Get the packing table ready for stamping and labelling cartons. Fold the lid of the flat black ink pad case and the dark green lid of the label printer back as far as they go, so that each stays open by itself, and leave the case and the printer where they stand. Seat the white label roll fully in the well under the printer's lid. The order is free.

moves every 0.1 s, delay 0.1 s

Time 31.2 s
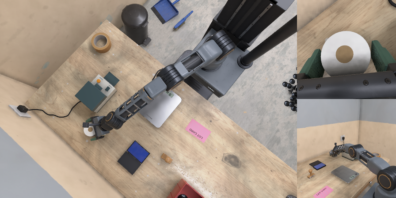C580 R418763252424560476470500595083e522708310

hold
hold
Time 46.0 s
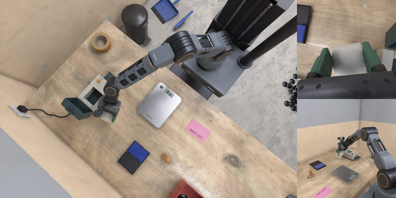C580 R444739269473573437408498538062e530671330

R484473538500510501500
R483480542500512500500
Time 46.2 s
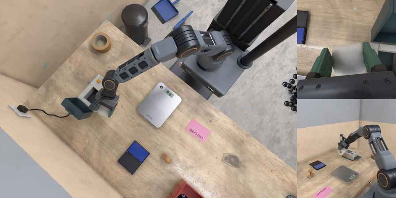C580 R441732276468572439410497544062e532667334

R483488543500512499500
R484495541500511498500
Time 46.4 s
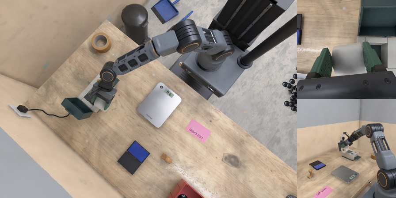C580 R437727288461572443416498554062e533664339

R486500535501509498500
R490504525501506498500
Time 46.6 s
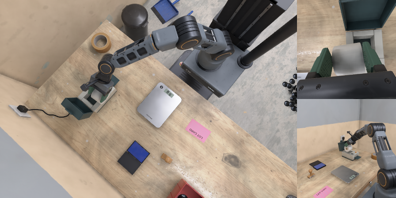C580 R434726294459573445419499559062e533664341

R495505514500504498500
R498503506
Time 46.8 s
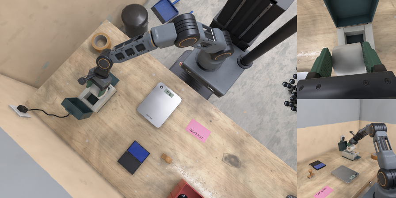C580 R431727300457574448422500563062e532665343

hold
hold
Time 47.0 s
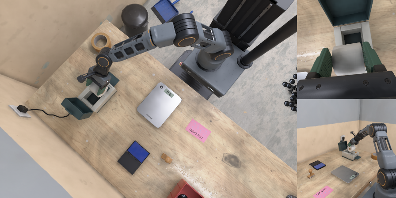C580 R431728302457574449424500565062e531665343

R494501495
R486503490
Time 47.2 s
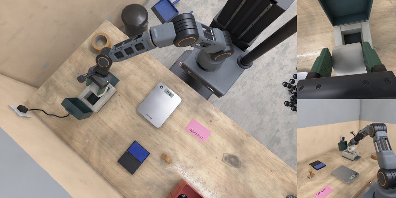C580 R431728302457574449424500565062e531665343

R479505486
R478506485
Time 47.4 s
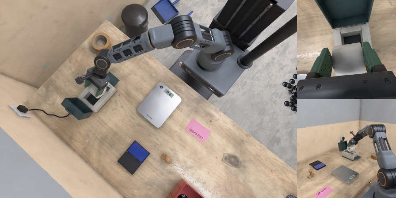C580 R428729300457574449424500564062e529668342

R483511488500501501500
R489517492
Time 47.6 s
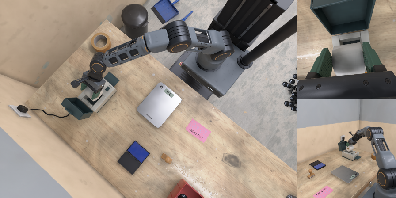C580 R423730296457575449423500564062e524673340

R495520496
R498520499
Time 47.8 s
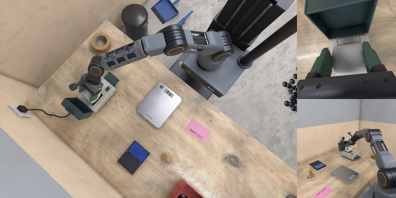C580 R420734294456574449424500565062e522677339

R501520500
R501519501
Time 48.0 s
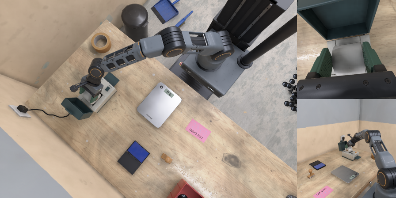C580 R420740294456574449424500565062e520680338

R501516500
R500512501
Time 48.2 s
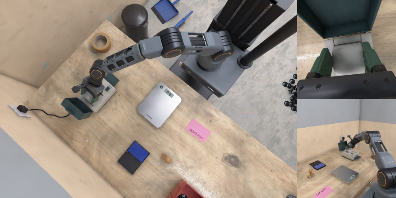C580 R420743294456574449424500565062e520681338

R500509500
R500507500
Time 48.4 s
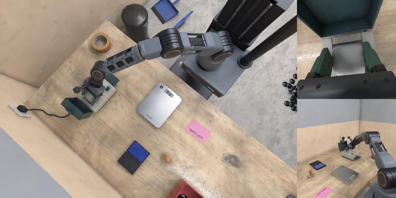C580 R420747294456574449424500565062e519682338

R501504500
hold
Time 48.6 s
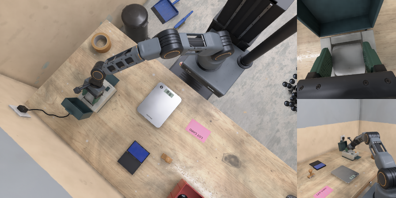C580 R420748294456574449424500565062e519682338

hold
hold
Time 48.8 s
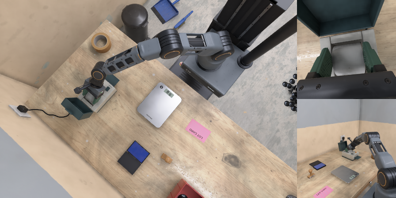C580 R420748294456574449424500565062e519682338

R500499500500500500515
hold
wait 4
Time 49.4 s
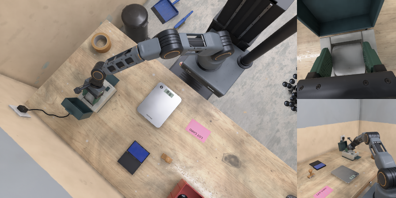C580 R420748294456574449424500565062e519682338

hold
hold
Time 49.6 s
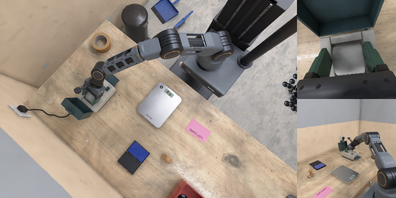C580 R420748294456574449424500565071e519682338

R500500500
R501493502
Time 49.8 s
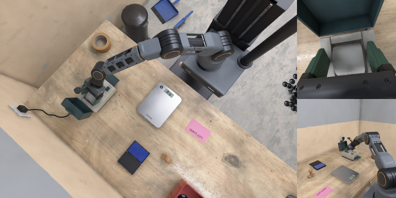C580 R420748294456574449424500565077e519682338

R503484504
R508475507
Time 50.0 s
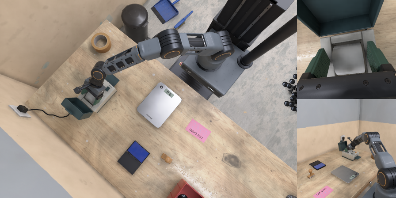C580 R420746295456574449424500565077e520680338

R514471510500500499509
R521470516
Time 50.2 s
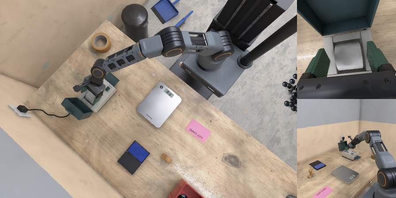C580 R421742296456574449424500565077e521678339

R527474520500500500515
R528478520
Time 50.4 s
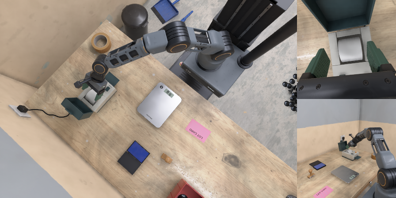C580 R426735299456574449424500565077e526671341

R526482518500500500508
R519487514
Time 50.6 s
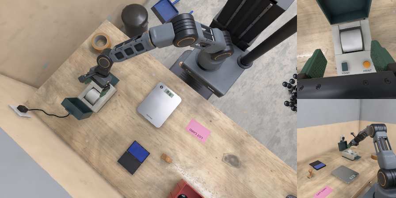C580 R434729305456574449424500565094e535661345

R512491509
R506496503
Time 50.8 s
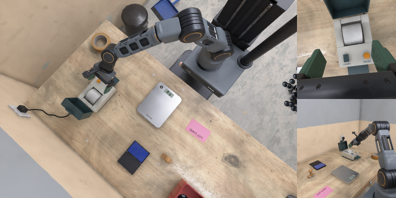C580 R437727307456574449424500565094e537660346

hold
hold
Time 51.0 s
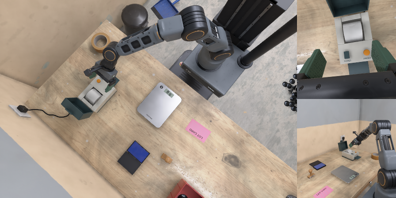C580 R438726308456574449424500565094e538659346

hold
hold
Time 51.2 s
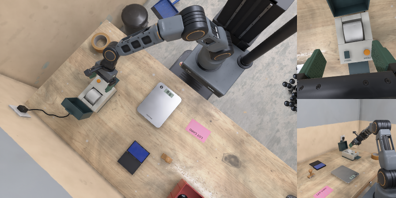C580 R438726308456574449424500565094e538659346

hold
hold
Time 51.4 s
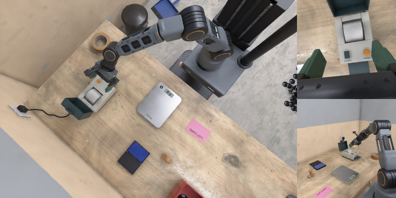C580 R438726308456574449424500565094e538659346

hold
hold
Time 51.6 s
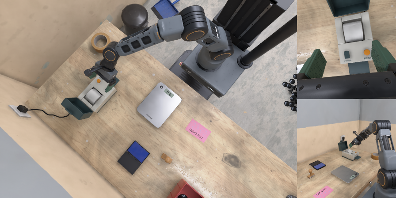C580 R438726308456574449424500565094e538659346

hold
hold
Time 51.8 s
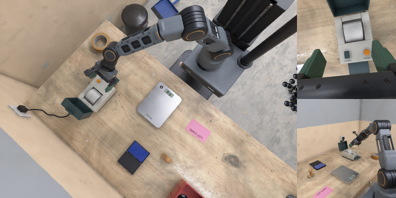C580 R438726308456574449424500565094e538659346

done
